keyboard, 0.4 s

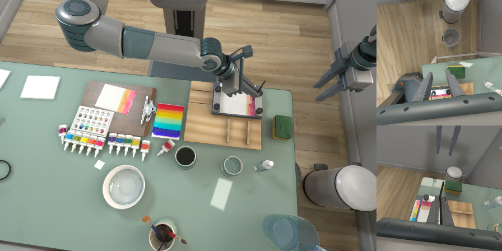R 236 636 336, 71 70 -9, -12 -1 -99, 5. L 439 593 317, 0 100 0, -8 0 -100, 40. Base. Camera 770, -1 95 32, 100 1 0

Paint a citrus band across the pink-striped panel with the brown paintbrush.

R> d4 w32 x5
